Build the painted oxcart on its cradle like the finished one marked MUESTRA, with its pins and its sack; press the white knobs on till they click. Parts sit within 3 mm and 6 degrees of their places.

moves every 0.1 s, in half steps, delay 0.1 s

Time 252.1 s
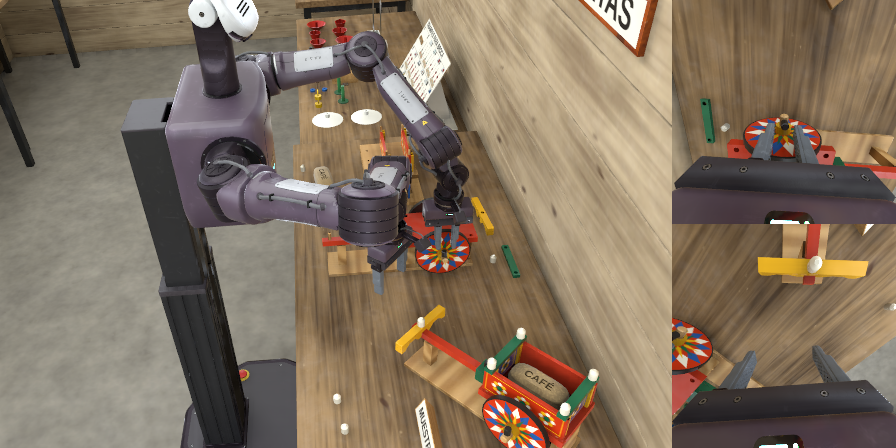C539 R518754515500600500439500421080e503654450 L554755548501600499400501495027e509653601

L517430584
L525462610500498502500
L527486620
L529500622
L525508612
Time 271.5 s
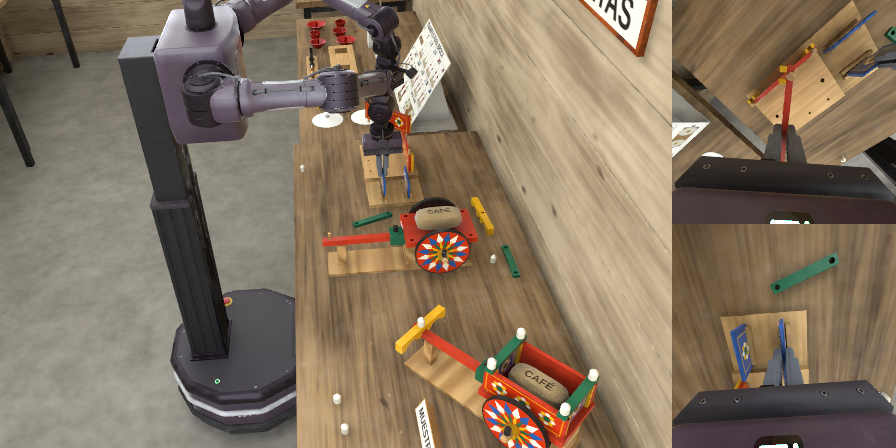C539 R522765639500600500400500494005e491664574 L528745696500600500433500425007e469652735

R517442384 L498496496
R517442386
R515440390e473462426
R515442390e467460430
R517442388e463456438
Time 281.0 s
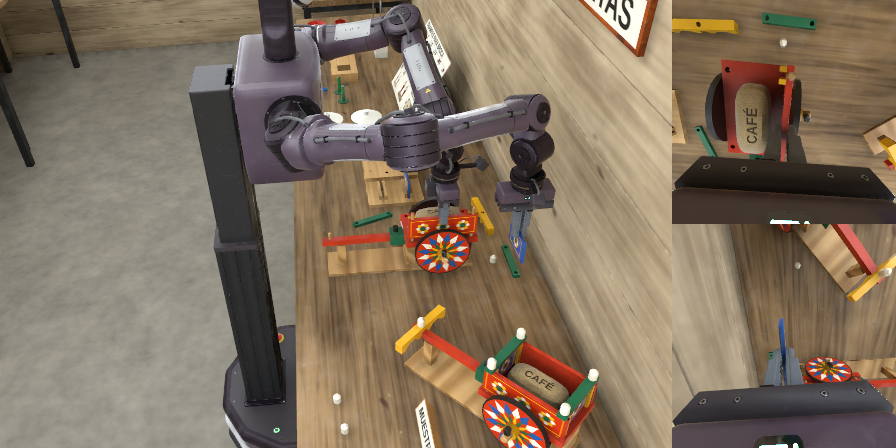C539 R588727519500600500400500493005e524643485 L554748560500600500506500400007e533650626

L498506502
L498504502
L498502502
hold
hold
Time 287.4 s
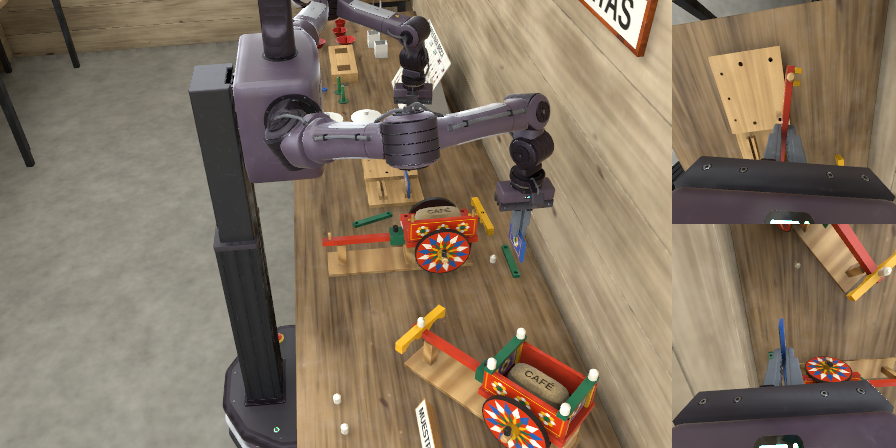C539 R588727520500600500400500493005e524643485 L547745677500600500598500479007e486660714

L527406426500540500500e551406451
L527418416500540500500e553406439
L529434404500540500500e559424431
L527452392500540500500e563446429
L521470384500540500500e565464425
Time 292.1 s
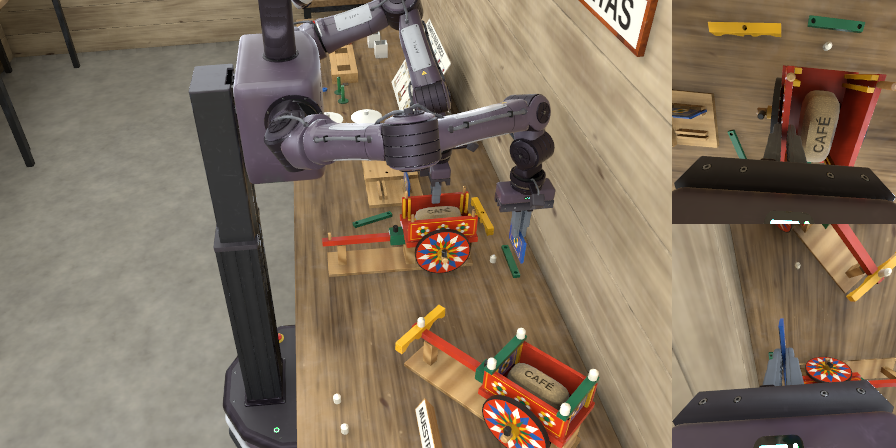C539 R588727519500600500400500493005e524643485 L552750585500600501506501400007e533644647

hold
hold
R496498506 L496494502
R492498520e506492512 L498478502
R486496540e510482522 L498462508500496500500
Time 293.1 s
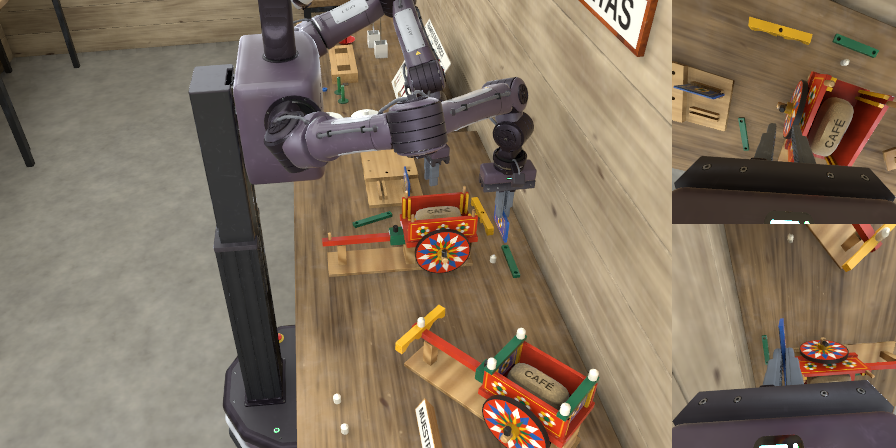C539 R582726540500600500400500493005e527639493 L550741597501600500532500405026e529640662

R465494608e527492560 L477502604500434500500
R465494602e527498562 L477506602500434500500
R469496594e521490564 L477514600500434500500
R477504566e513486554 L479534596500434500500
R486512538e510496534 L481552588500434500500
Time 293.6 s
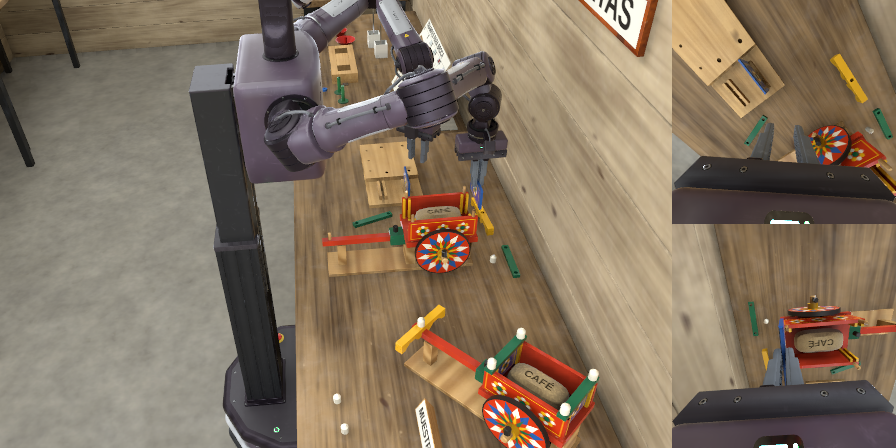C539 R572725571500600500400500493005e534633511 L543744628501600499586499449028e514646693

R494512514e506504516 L485566572500436500500
R498508500 L487570558502440500500
L490558542502454500500
L494540526500468500500e486538520
L494520516500482500500e492528510
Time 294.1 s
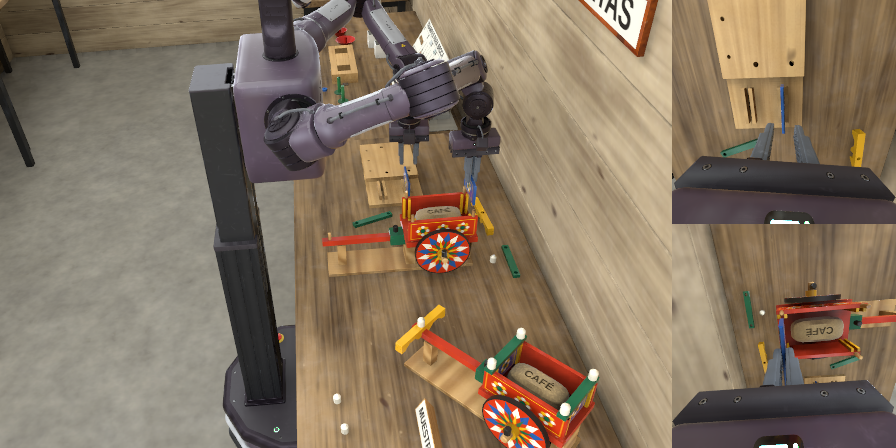C539 R572728574500600500400500493005e534634513 L540761646500600500600500499028e507658703

L496508508500492500500
hold
hold
hold
R498500498
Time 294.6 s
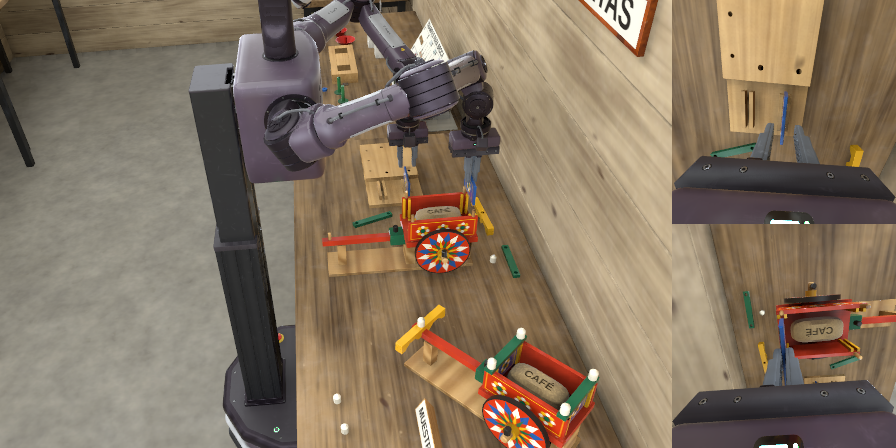C539 R571727574500600500400500493005e534634513 L540763647500600500600500506028e506659703

R498500498
R498500496 L498498494
hold
hold
hold
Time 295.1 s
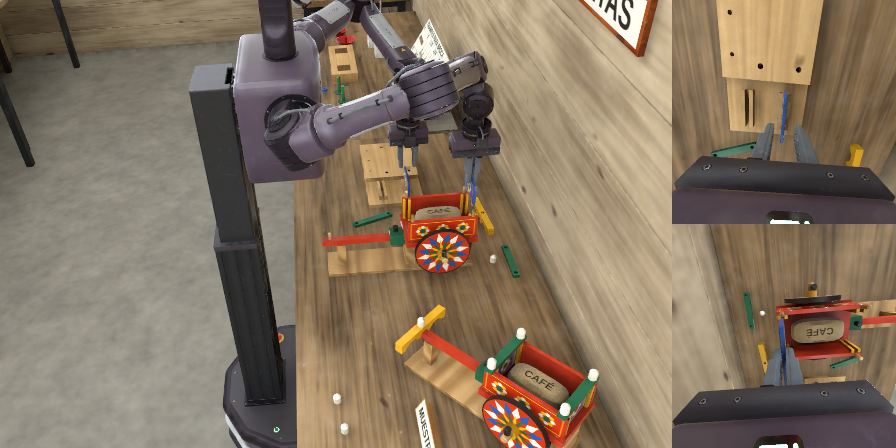C539 R572728573500600500400500493005e534634513 L540763647500600500600500505028e507659703

L498498498
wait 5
R498500498500502500500
R498504498
R496508498500502500500
R496508498
R498510498
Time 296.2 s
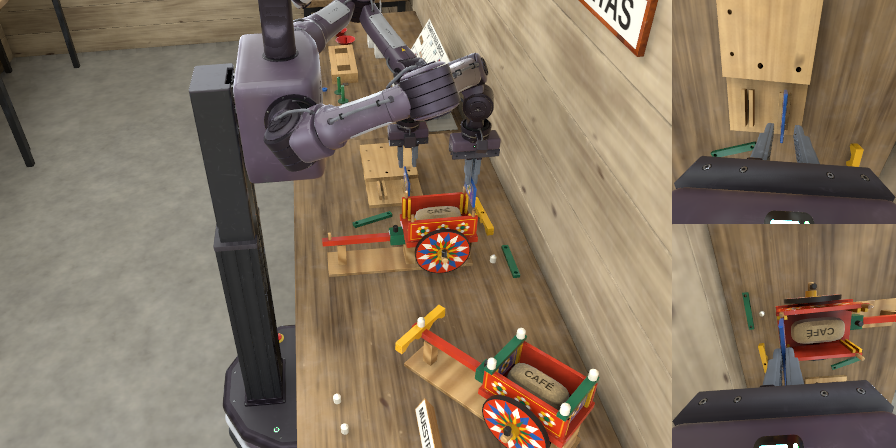C539 R571729573500600500400500494005e535635513 L540763647500600500600500505028e507659703

R498510498
R498510498
R498508498
R498508498
R496510498
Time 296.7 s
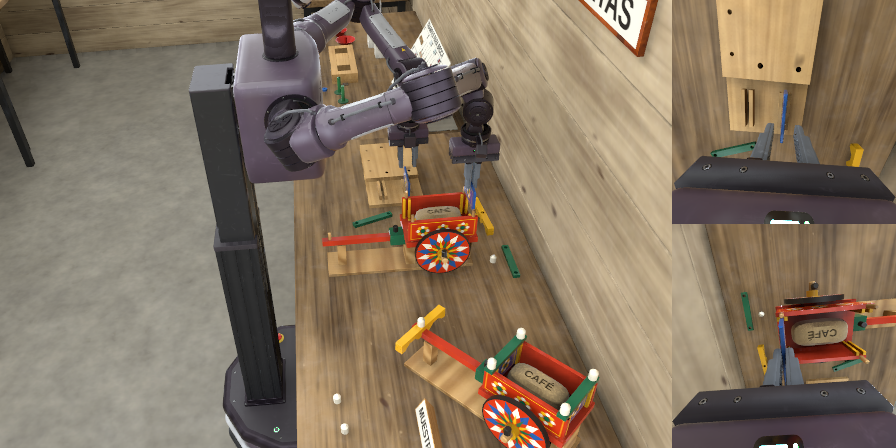C539 R572732573500600500400500494005e535637513 L540763647500600500600500505028e507659703

R496510498
R498508498
R498508498
R498510500
R498508500
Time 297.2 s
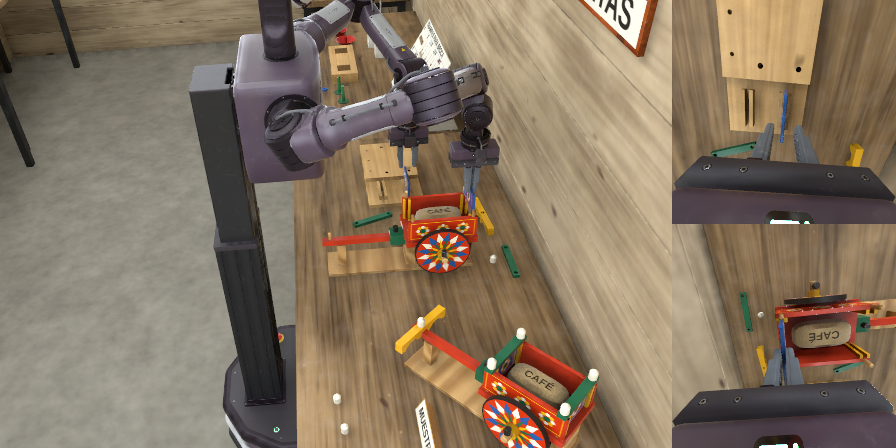C539 R572735574500600500400500494005e536638513 L540763647500600500600500505028e507659703

R498502498
hold
hold
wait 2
R496512498
R496528498
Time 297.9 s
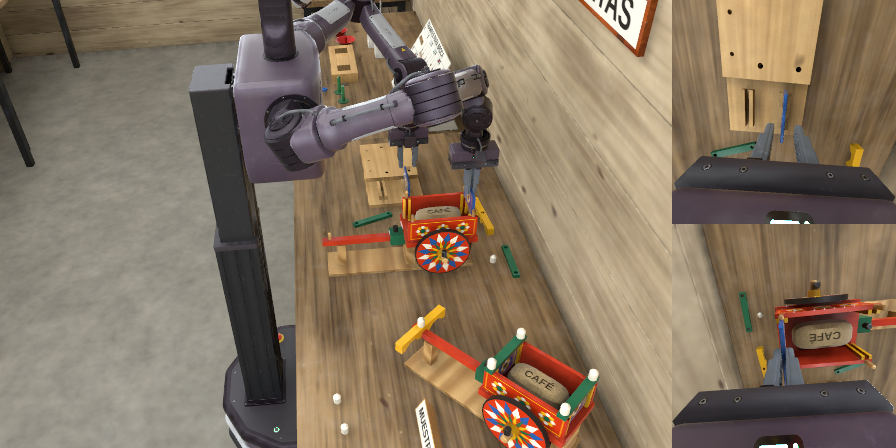C539 R572737573500600500400500494005e537639513 L540763647500600500600500505028e507659703

R498538498
R500540498
R498538500
R498534500
R496522498
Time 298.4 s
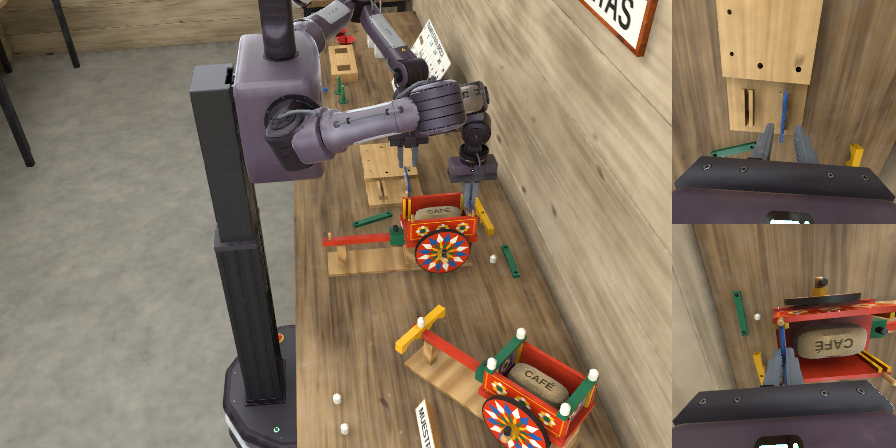C539 R572747574500600500400500494005e539644514 L540763647500600500600500505028e507659703

R498510498e502500506
hold
R496500498
hold
hold
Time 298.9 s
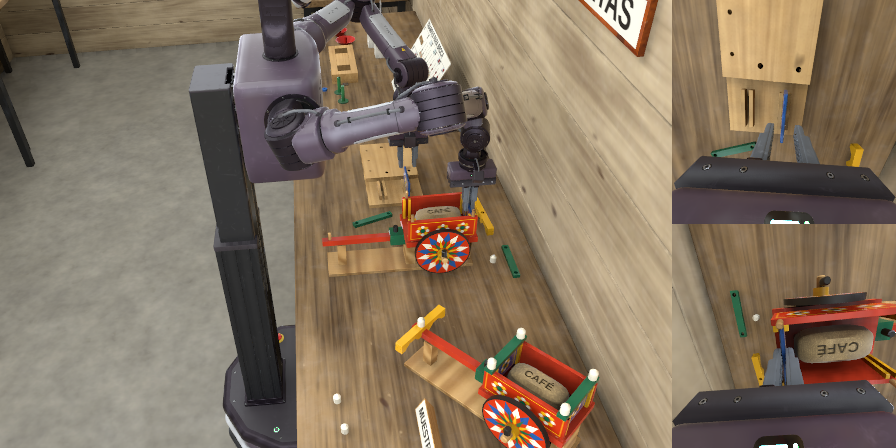C539 R571749574500600500400500494005e539645515 L540763647500600500600500505028e507659703

L498520500
L496540502
L496546502e512534492
L498542500e508536496
R498498498 L498528498e508528496
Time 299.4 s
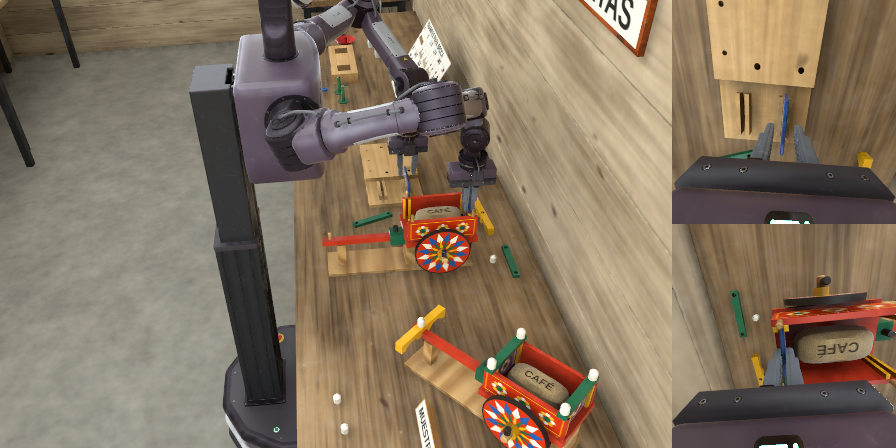C539 R571749574500600500400500494005e539645515 L540771647500600500600500505028e508663702

R498498498500500498515 L498512498500500500472
hold
hold
hold
hold
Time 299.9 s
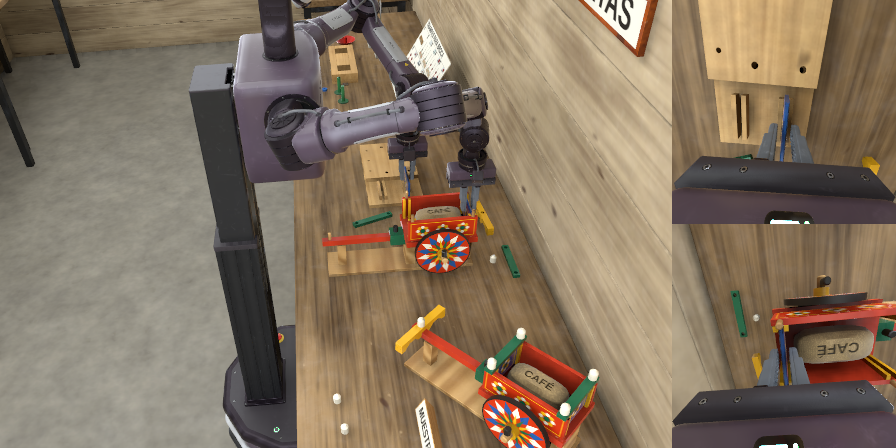C539 R571749574501600500400501494020e539645515 L540774647500600500600500505011e508666702

hold
R498494498 L498496500
R498478498 L498480498
R504460496 L498460496
R532458484 L496430486
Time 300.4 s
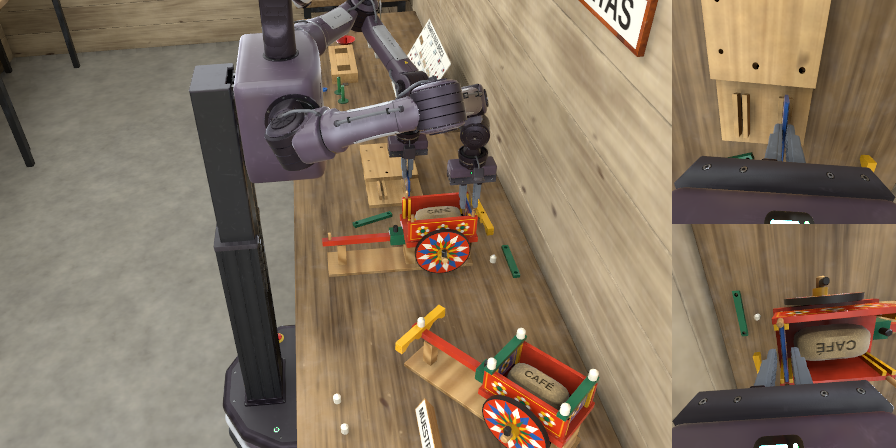C539 R572746574501600500400501494020e539644515 L540771647500600500600500505005e508666703

R566470475500500500520 L494404474
R588498467 L496392466502500500500e508450486
R594532463 L496390464e510426478
R574570471500502500500 L496390462e506408470
R548598481e526582530 L495390456e500402464
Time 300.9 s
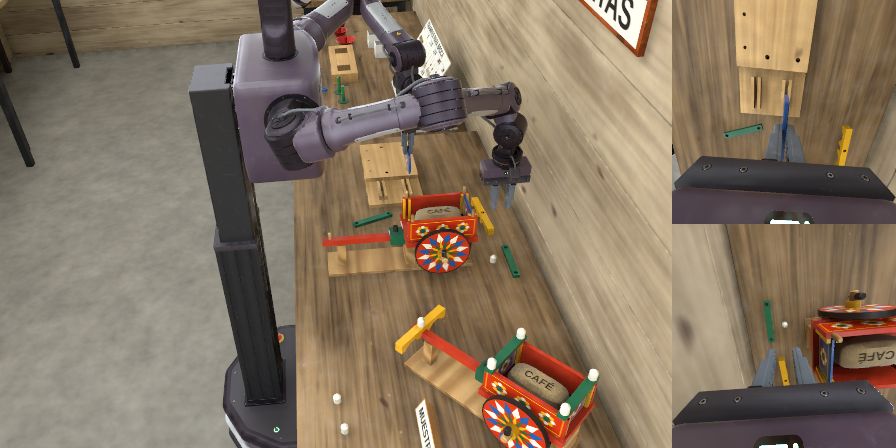C539 R594749566500600500400500495038e541648521 L539742639501600500600499505005e507648700

R530610486e522600524 L491396446e503408454
R520606488e514594526 L489406432e507418444
R512584492 L489428414e525438432
R508558496 L489452398e541458420
R504534498e500538514 L491476388500498500500e553474409
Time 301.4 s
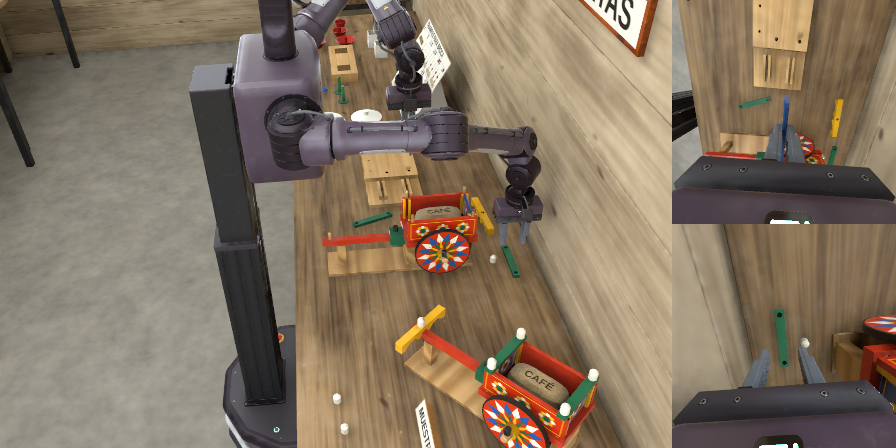C539 R600773564500600500400500495040e544668527 L537720618500600500600499505005e511628684

R500516498e500530506 L489494384e555488403
R498504498 L487500386e547494403
L487500396e537498408
L491498420e525502428
L493498448e515502452
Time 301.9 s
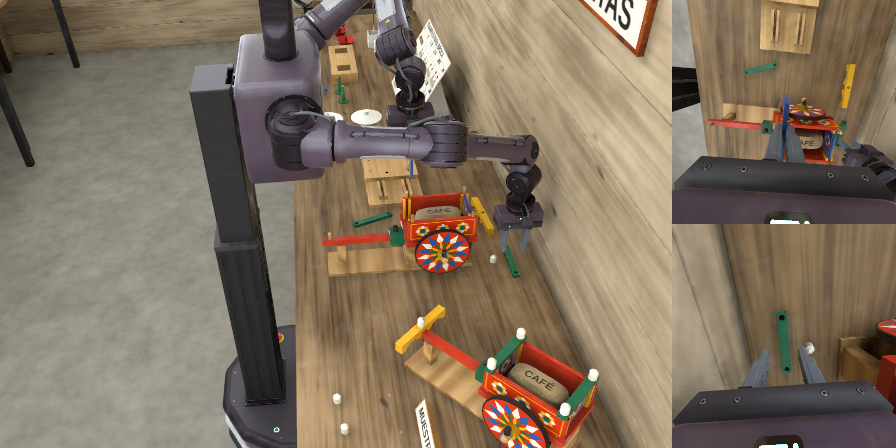C539 R601776563500600500400500495040e544671527 L535719592500600501600500506005e521626663

R498498502500502500500 L496498474
R498498502 L498500490
L498500498
hold
hold
hold
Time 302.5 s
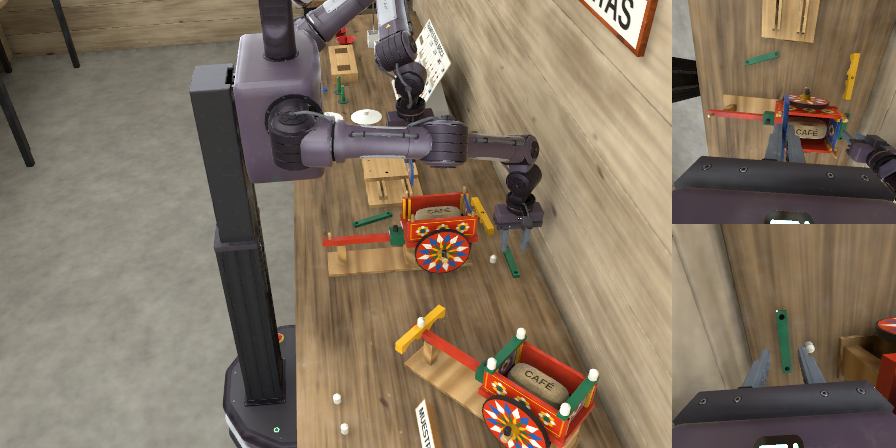C539 R601776564500600500400500496040e544671527 L535719586500600500600500506005e523626655

hold
hold
R496496502 L496500504
hold
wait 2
R496520502500498500500 L498498500
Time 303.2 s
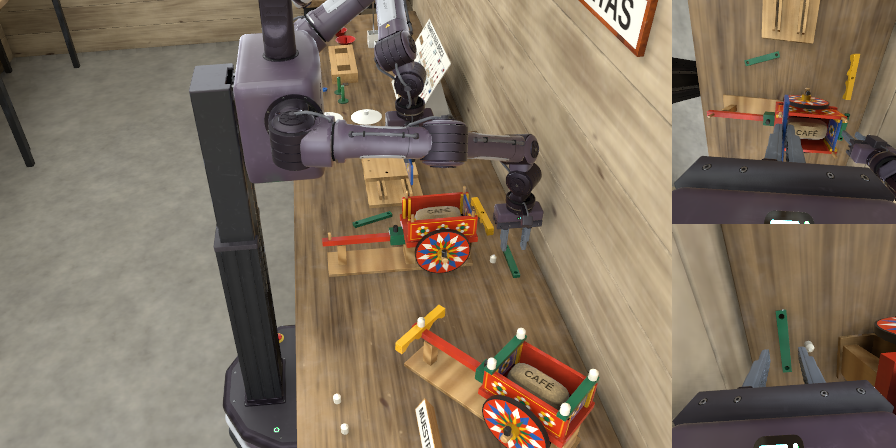C539 R601775564500600500400500496040e544671527 L535719586500600500600500506005e523626656

R496540504
R496548504500498500500
R496544502
R496528502
R496512502500500498460
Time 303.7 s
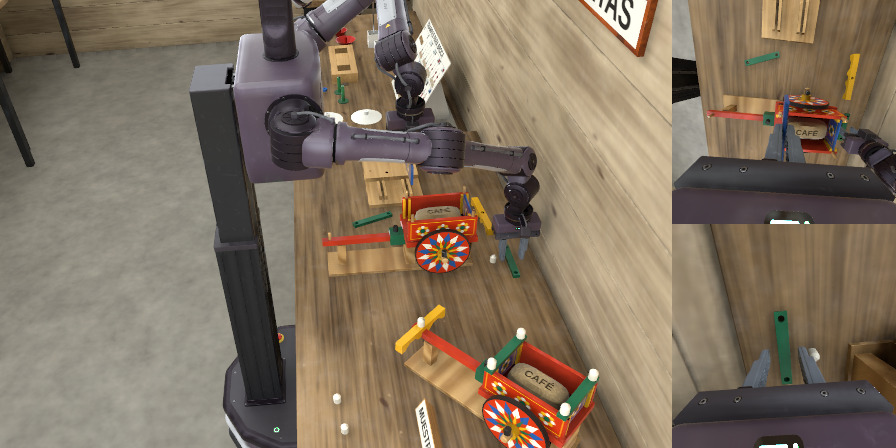C539 R600786564500600500400500495040e544679531 L535719586500600500600500506005e523626656

hold
hold
hold
hold
hold
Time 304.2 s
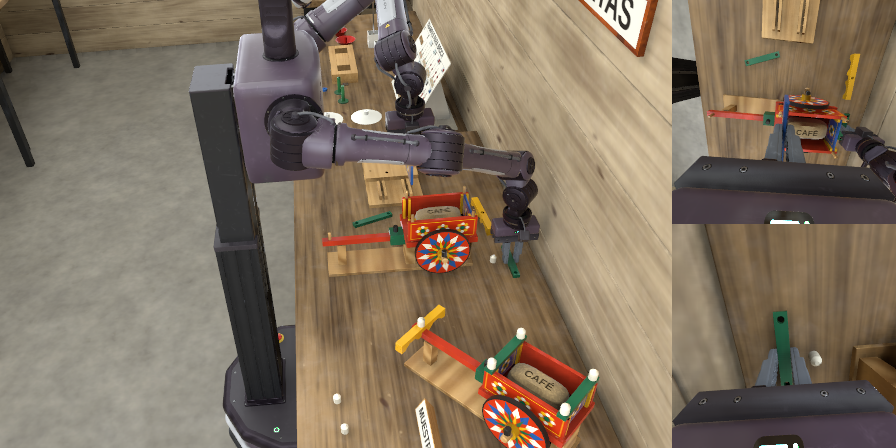C539 R600787565501600500400501495017e544679531 L535719586500600500600500506005e523626656

R496494498
R496476498
R494450496 L496500498
R490418488 L496504484
R484394476e499430450 L494512466
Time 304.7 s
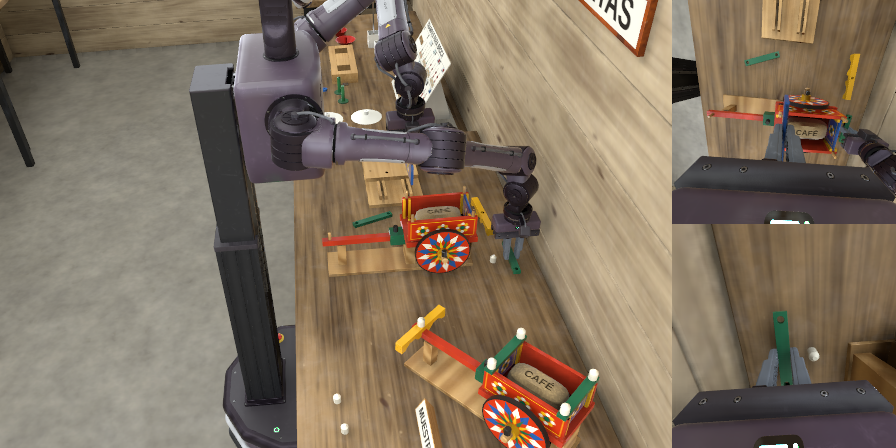C539 R600782564501600500400501495017e544675528 L535719586500600500600500506005e523626656

R476386464e491422442 L493522444
R471394454500498502500 L493528430
R459426432 L495528446
R451460415 L496526472498500500500
R455486427 L496518492
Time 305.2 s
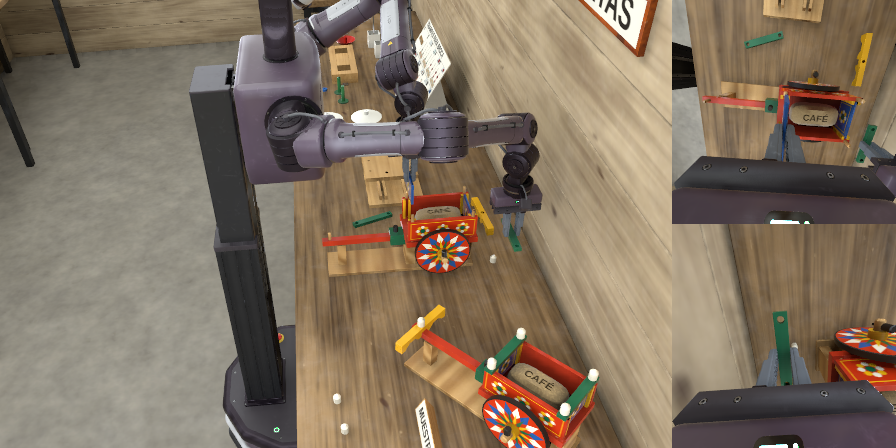C539 R594755553501600500400501494017e540656508 L534725573500600501600500506005e527630642

R467496450 L496508502
R480500474 L498502506
R490498490 L500500504
R496498498
hold
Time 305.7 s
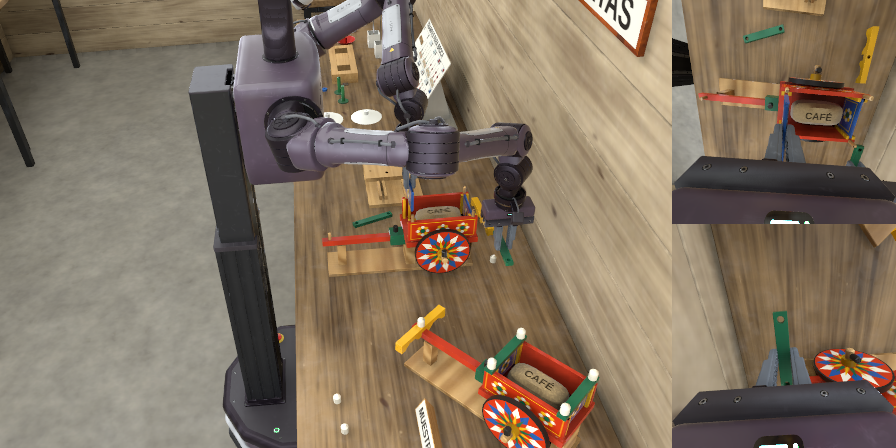C539 R587754540501600500400501494017e534655495 L534728571500600500600500506005e528632641

hold
R496498500
hold
hold
hold
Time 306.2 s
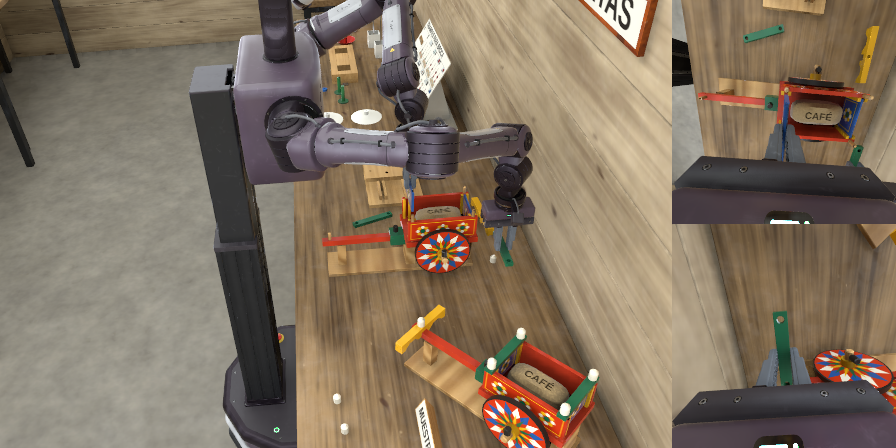C539 R587754540500600500400500494017e534655495 L534728571500600500600500506005e528632640

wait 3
L496502504
L496506504500502500500
L498508504
L498508502
L498508502e502500494
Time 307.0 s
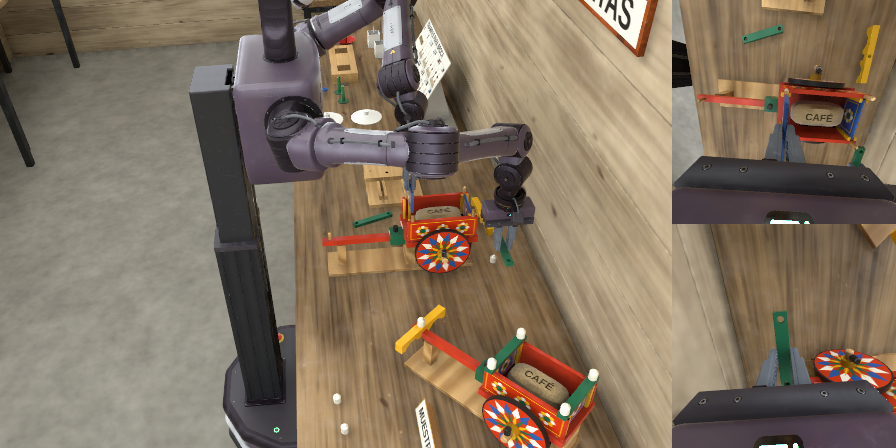C539 R587754540500600500400500494017e534655495 L534730571500600500600500505005e528633640

L496510502
L496510502
L498510502
L498508502
L498508502
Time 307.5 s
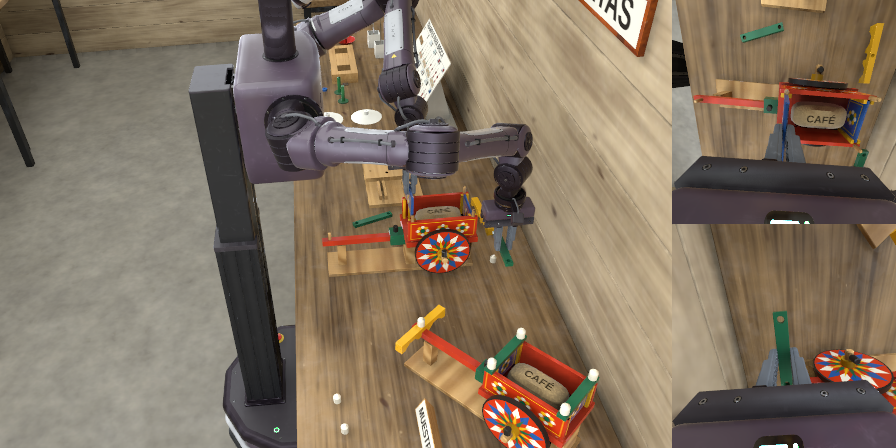C539 R587754540500600500400500494017e534654495 L534733571500600500600500505005e529633640

L498508502
L498508502
L496510502
L496510502
hold
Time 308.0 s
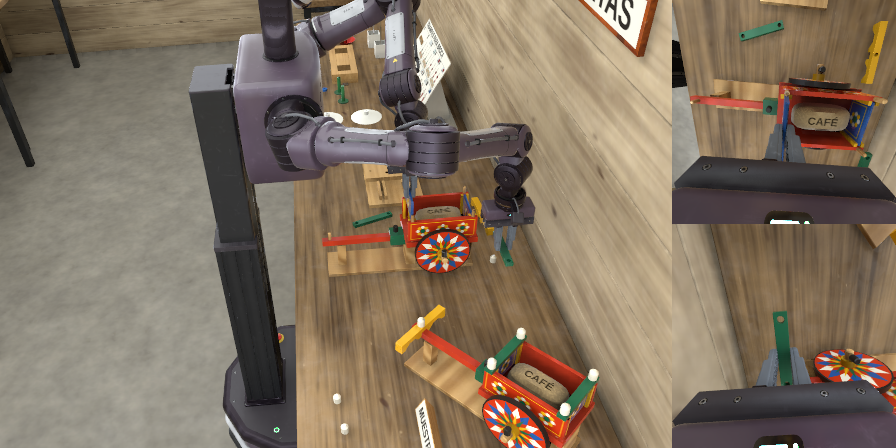C539 R587754540500600500400500494017e534654495 L534736571500600500600500505005e530635639

hold
hold
L498514502
L498528502
L498536502
L498538502
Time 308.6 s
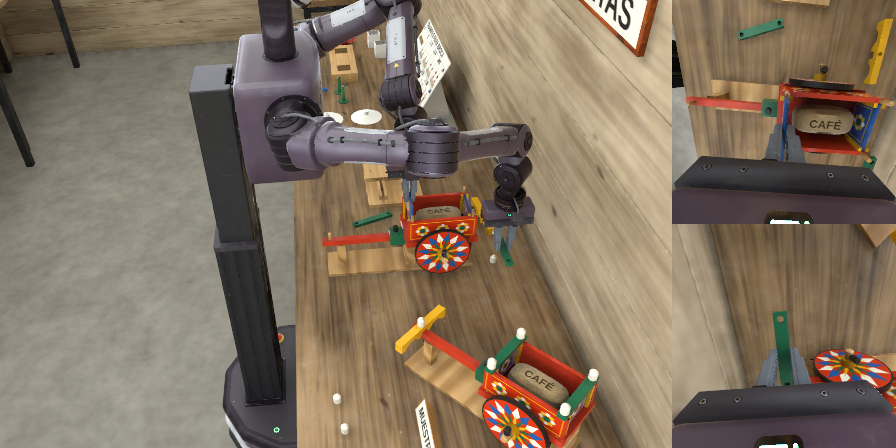C539 R587754540500600500400500494017e534654495 L534740571500600500600500505005e531638638

L498540502
L498536502
L498522504e502508492
L498510502
hold
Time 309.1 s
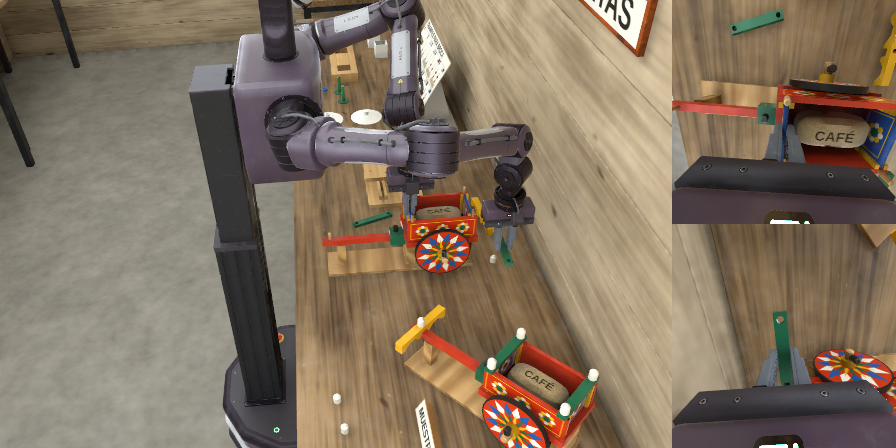C539 R587754540500600500400500494017e534654495 L534749571500600500600500505005e533642636

hold
hold
L496500502500500500515
hold
hold
hold
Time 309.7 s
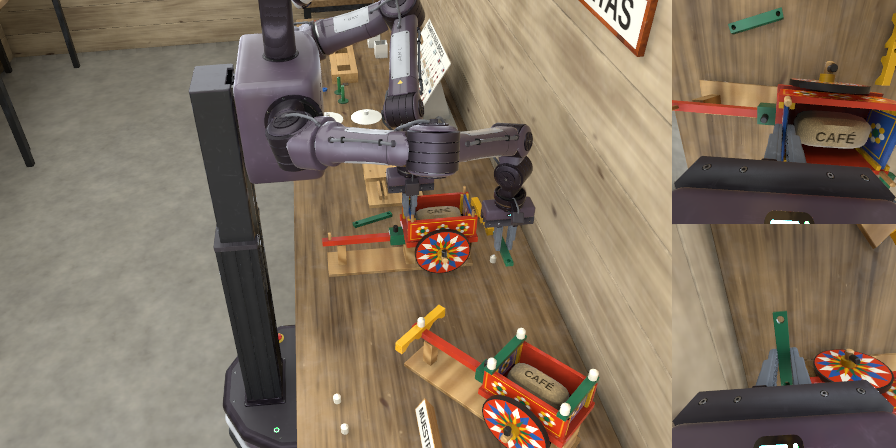C539 R587754540500600500400500494017e534654495 L534749571500600500600500505020e532642635

L498498502
hold
L498488502
L498468502
L512452512
L536444528500498498500
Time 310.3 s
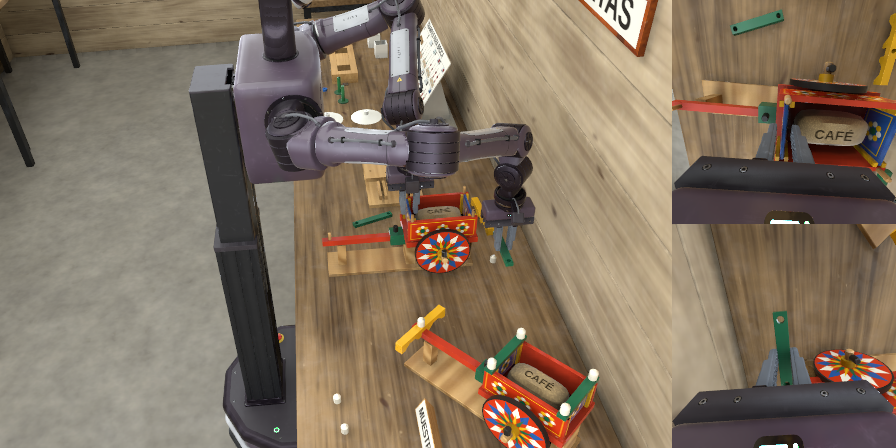C539 R587754540500600500400500494017e534654495 L534746571500600500600500505020e532641636

L561450547500496500507
L579462561
R496490506 L589476567500498500520e491484546
R492472514 L593486569e494492534
R486446528 L591498567500498500500e498502526
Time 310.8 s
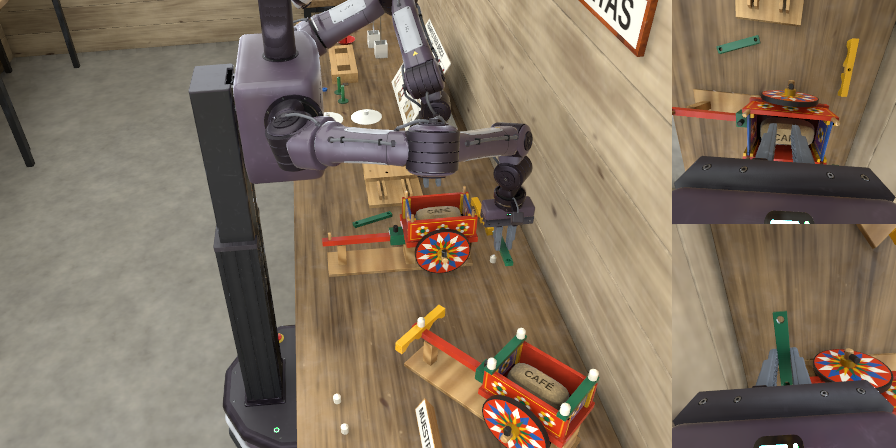C539 R587753540500600500400500494017e534654495 L552735584500600500600500507020e529634649

R479420544 L589512567500496500500e504512516
R469420566 L583532563500496498500
R459442588e509458546 L575556557
R453470599e515464562 L565578549500498498500
R455488601500500502500e521484564 L554594539500496498500e528580492
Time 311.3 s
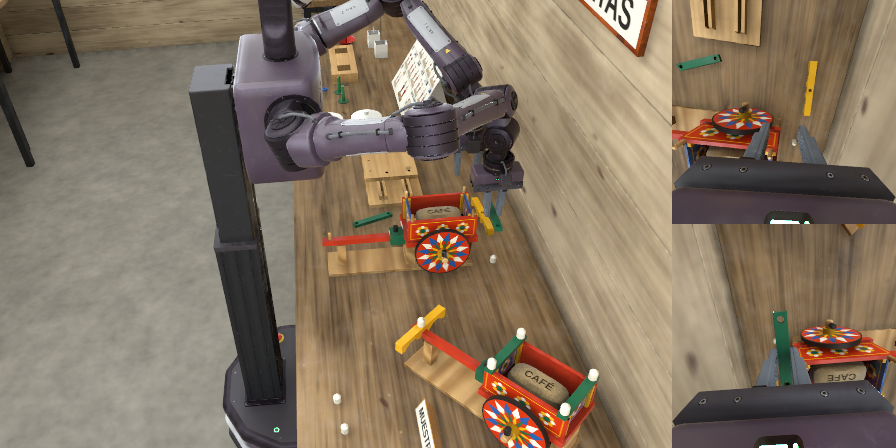C539 R580736555501600500400501494017e534645500 L576742602500600500600500510040e531639653

R461502584 L542600530e526592496
R473512556 L536600524e520594494
R484514528 L528584518500498498500e514584490
R492510510 L516562512e508566490
L508538506
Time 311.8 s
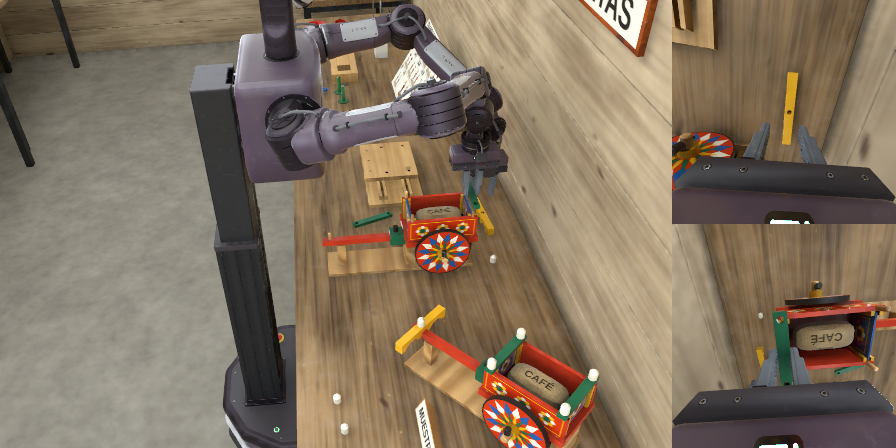C539 R572737574500600500400500494017e538644512 L589769611500600500599500512040e537664651

R496500498 L502518502
L500504502
L498500500500498500500
L498500500
hold
